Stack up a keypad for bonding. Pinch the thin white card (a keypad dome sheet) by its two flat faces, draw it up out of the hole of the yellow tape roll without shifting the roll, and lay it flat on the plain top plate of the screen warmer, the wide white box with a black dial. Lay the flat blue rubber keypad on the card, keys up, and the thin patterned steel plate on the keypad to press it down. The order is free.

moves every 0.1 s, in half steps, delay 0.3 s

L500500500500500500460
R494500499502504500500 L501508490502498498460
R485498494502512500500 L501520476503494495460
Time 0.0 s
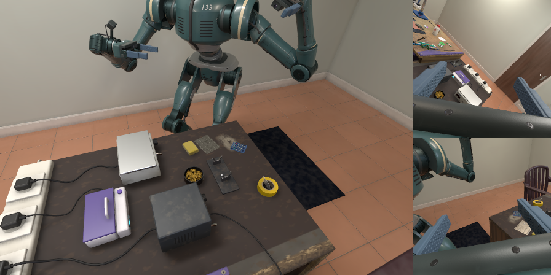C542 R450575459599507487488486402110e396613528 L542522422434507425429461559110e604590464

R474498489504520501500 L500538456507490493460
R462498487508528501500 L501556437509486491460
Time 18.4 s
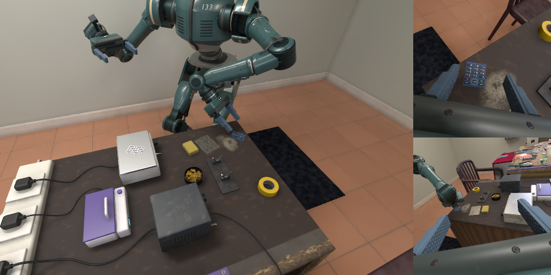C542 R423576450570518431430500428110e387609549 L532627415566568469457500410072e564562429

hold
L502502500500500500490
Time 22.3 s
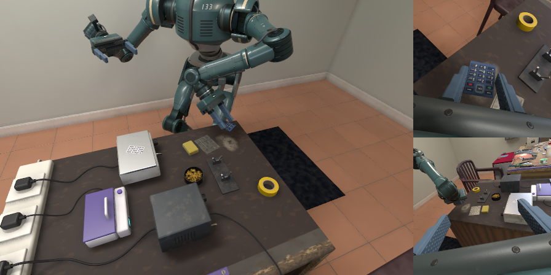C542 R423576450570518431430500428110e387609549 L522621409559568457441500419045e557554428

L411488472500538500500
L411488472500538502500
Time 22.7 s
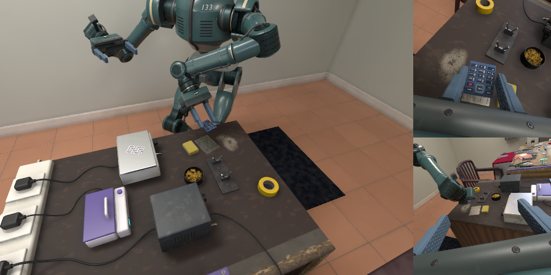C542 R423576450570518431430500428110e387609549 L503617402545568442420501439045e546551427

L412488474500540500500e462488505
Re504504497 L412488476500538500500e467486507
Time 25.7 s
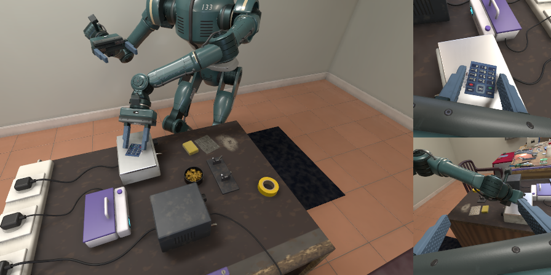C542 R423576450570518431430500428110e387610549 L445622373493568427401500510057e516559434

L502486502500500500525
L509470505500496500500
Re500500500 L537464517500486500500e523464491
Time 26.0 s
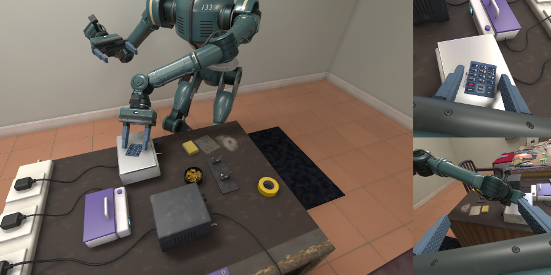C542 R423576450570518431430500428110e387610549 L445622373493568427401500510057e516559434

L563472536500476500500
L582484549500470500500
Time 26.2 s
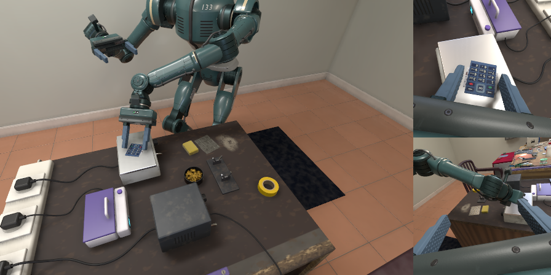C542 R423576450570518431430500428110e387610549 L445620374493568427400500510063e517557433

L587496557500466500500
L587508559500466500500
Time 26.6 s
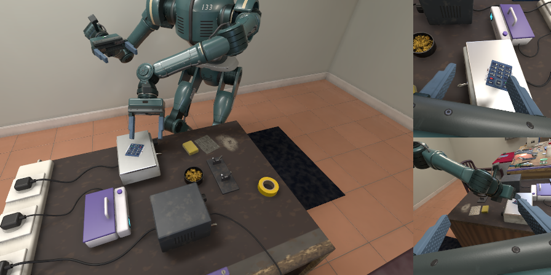C542 R423576450571518431430500428110e387610549 L459615382506568427400500492082e526551430

L583514563500468500500
L585514563498466498500
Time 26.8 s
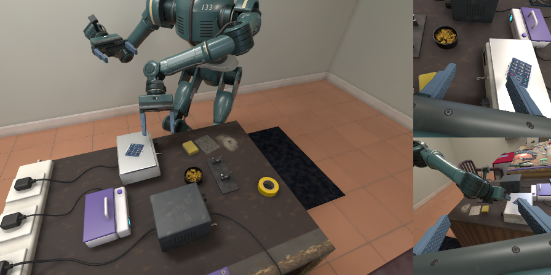C542 R423576450571518431430500428110e387610549 L466616387512568427401500483082e528551429

L585520559500466498500
L579530544500468500500
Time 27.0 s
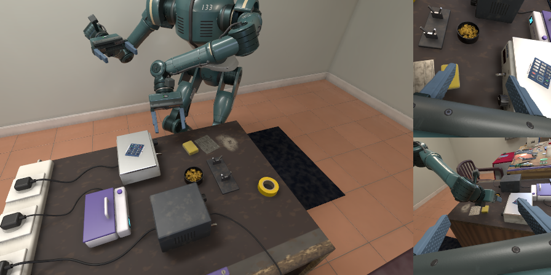C542 R423576450571517431430500428110e387610549 L477617395523568430405500469082e533551428

L570540523500472500500
L553540507500480498500
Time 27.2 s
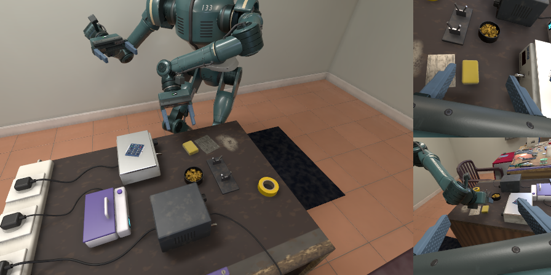C542 R423576450571518431430500428110e387610548 L486619402531567433409500458082e537553428

L534530497500488498500
L516516496500494500500
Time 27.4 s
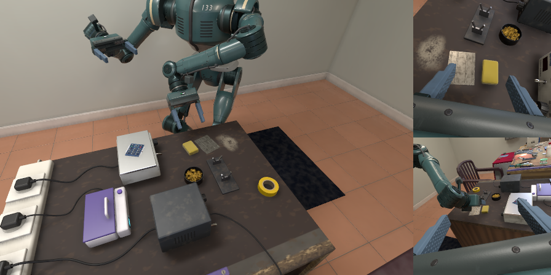C542 R423576450571518431430500428110e387610549 L494623406538567437415500448082e540556427

hold
hold
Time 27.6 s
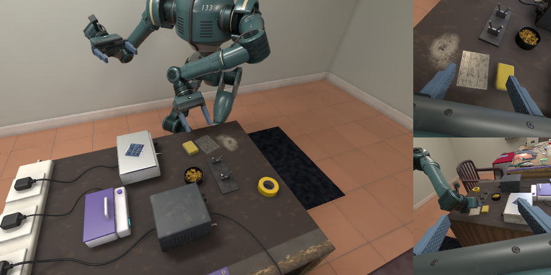C542 R423576450570518431430500428110e387610549 L498626407542567439418500443082e541557427

L500500500
L502502498
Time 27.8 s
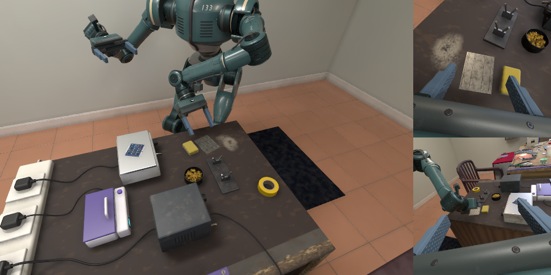C542 R423576450570518431430500428110e387610549 L500628406544567440419500441082e542558427

L507510493
L512522486500498500500
L519532479500496500500
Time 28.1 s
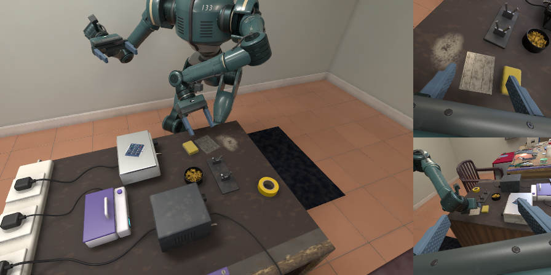C542 R423576450570518431430500428110e387610549 L500628406544567440419500441082e542558427

L521536475
L518534481
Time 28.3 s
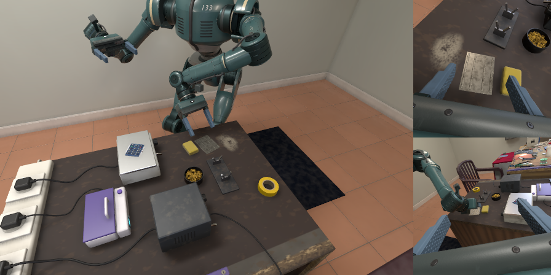C542 R423576450570518431430500428110e387610549 L501630405544567440419500441082e543559427

L509528489500500500500
L503522495
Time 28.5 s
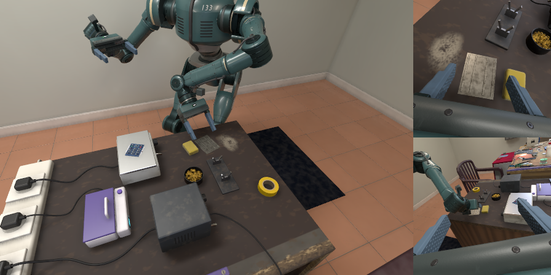C542 R423576450570518431430500428110e387610549 L504633402545567441420500440082e544561427

L502518498e494504501
hold
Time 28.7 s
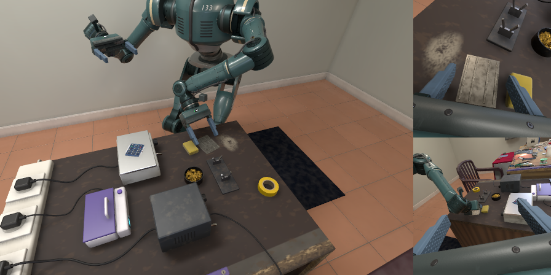C542 R423576450570518431430500428110e387610549 L505636401545567441420500439082e544562427

hold
hold
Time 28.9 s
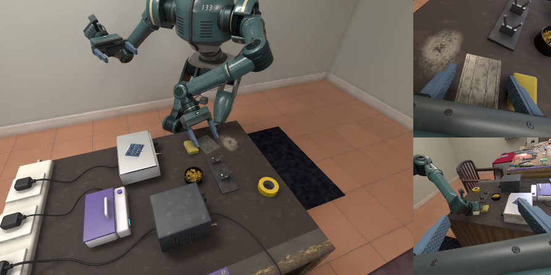C542 R423576450570518431430500428110e387610549 L506639400545567441421500439082e544563427

hold
L500502498
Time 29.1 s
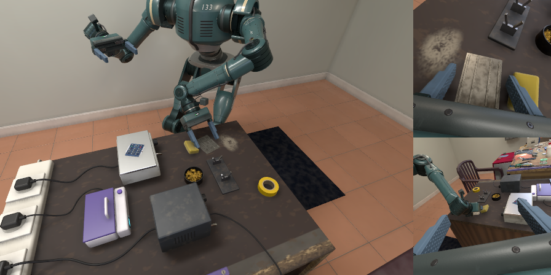C542 R423576450570518431430500428110e387610549 L506639400545567440421500439082e544563427

L500500500500500500500
L500498500
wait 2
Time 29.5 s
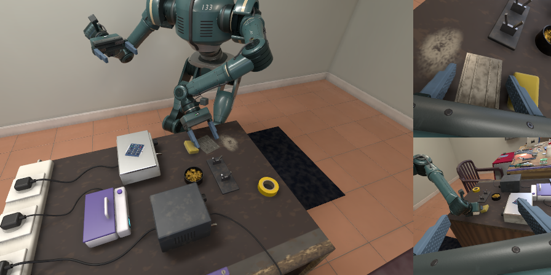C542 R423576450570518431430500428110e387610549 L506639400545567440420499439082e544563427

hold
hold
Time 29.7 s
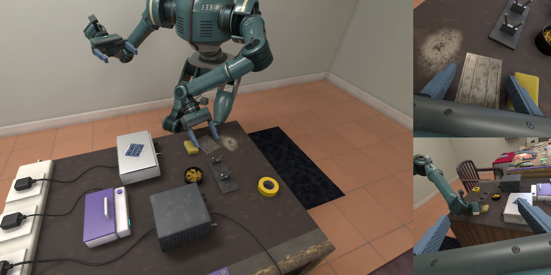C542 R423576450570518431430500428110e387610549 L506639400545566440421499439082e544563427

L500502500
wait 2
L500502498502500500464
hold
L502502500
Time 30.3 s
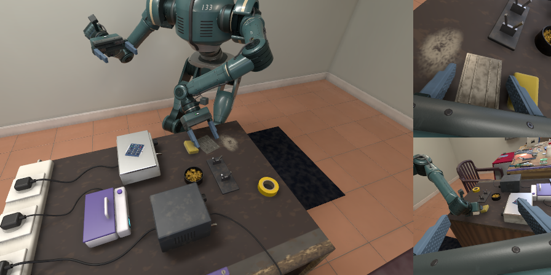C542 R423576450570518431430500428110e387610549 L506639400545566440421499439082e544563427

hold
hold
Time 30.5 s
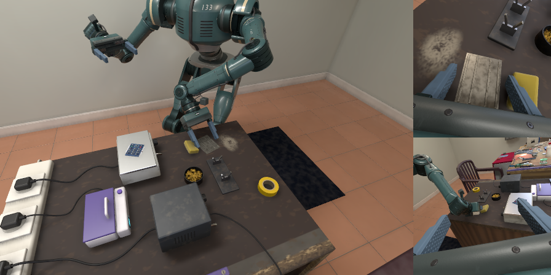C542 R423576450570518431430500428110e387610549 L505639400545567441420499439070e544563427

hold
hold
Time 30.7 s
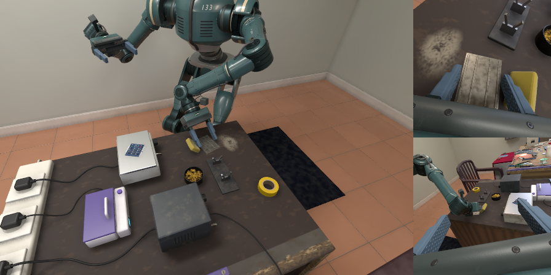C542 R423576450570518431430500428110e387610549 L506639400545567441421499439065e544563427

hold
hold
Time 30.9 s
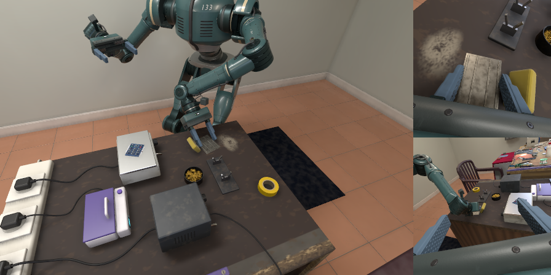C542 R423576450570518431430500428110e387610549 L506639400545567441421499439059e544563427

hold
L498484498
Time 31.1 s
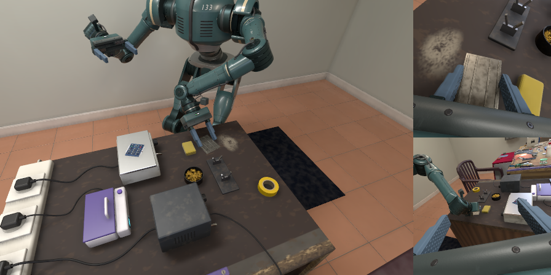C542 R423576450570518431430500428110e387610549 L506639400545567441421499439059e544563427

L494464497500502498500
L471444494500510500500
L446434491500520500500
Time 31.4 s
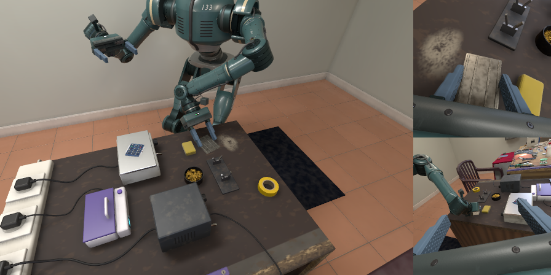C542 R423576450570518431430500428110e387610549 L506638400545567441421500439059e544562427

L428432488500526500500
L419438485500530498500
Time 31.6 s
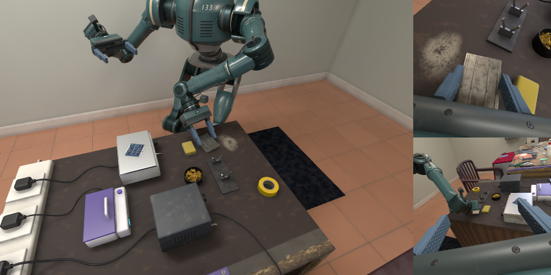C542 R423576450570518431430500428110e387610549 L505635400545567440420500440059e544561427

L415456485500534500500
L413468486500536500500e464474505
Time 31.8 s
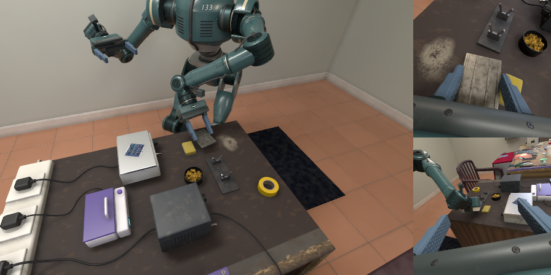C542 R423576450570518431430500428110e387610549 L498626399539567436415500448059e542555427

Re500500502 L413476486500534500500
L411478486500536500500
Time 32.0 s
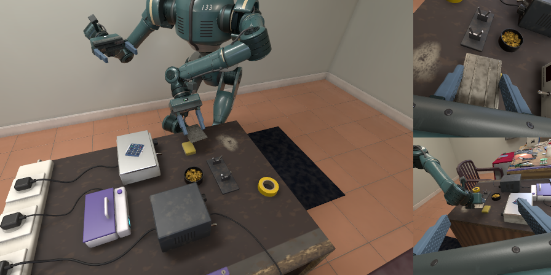C542 R423576450570518431430500428110e387610549 L491621398534567434411500455059e540553427

L411482486500536500500
L411480486500534500500
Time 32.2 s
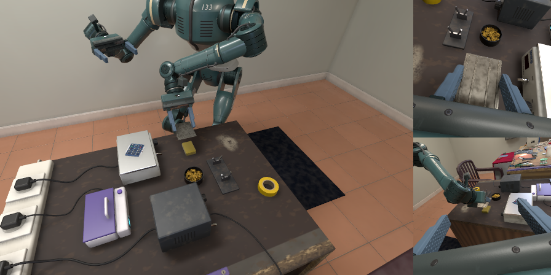C542 R423576450571518431430500428110e387609549 L482618396524567430405500467059e536551428

L410490488500532500500e459494512
L414500490500528500500
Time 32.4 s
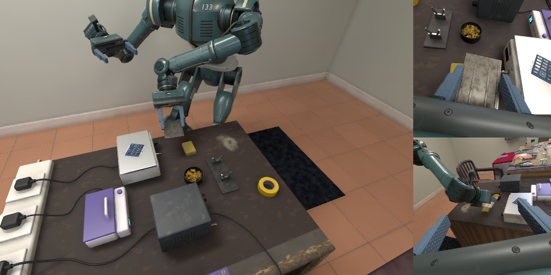C542 R423576450570518431430500428110e387610549 L472616394515567427402501480059e532550429

L432506491500520500500
L455506494500514502500
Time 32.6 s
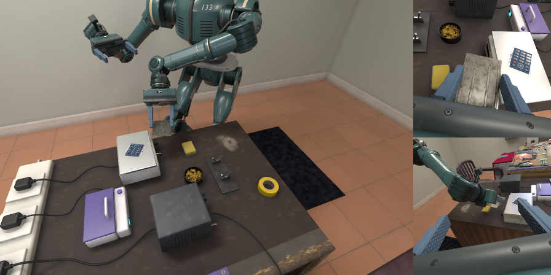C542 R423576450570518431430500428110e387610549 L462613393506567426400501493059e528549430

L477504497
hold
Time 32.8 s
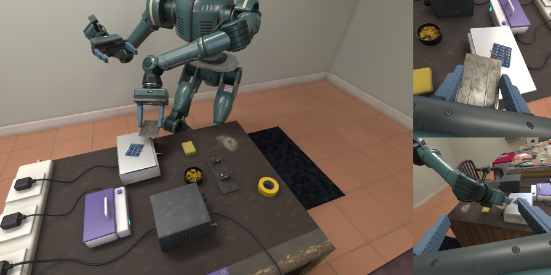C542 R423576450570518431430500428110e387610548 L453613392498567426400501504059e523549431

hold
L500500500
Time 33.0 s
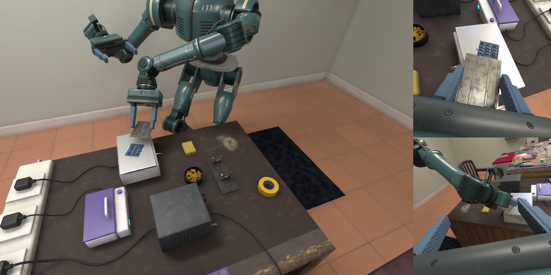C542 R423576450570518431430500428110e387610548 L447614391493567426400500510059e520551432

L500502498
L498504484
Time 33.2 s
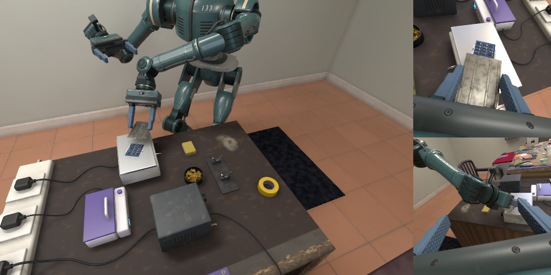C542 R423576450570518431430500428110e387610548 L447614391493567426400500510059e520551432

L495508466
L495514446
L493516434
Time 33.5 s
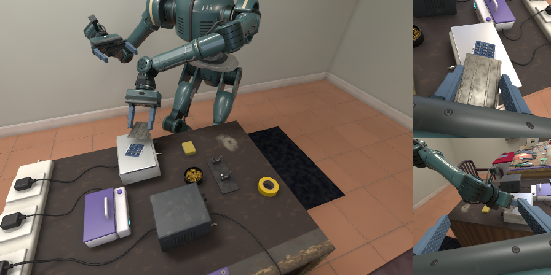C542 R423576450570518431430500428110e387610548 L447614390493567426400500510059e520551432

L493518438
L493518452
